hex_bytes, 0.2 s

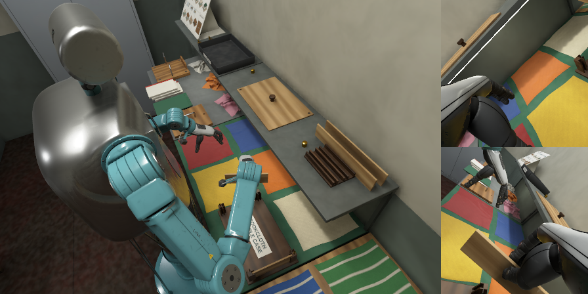R 1 793 577, 1 99 12, 5 -12 99, 0, tips 15 39 124, 20 53 126, 5 54 125. L -155 840 790, 0 100 0, -94 0 -35, 96, tips 15 12 123, 21 -106 124, 4 -106 125. Base. Camera 1064, -9 73 68, 99 12 0

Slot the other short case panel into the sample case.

8AD81F9CF803832661FFF800800800800800800800800800800800800800800800000800800800800800800800800800800800800
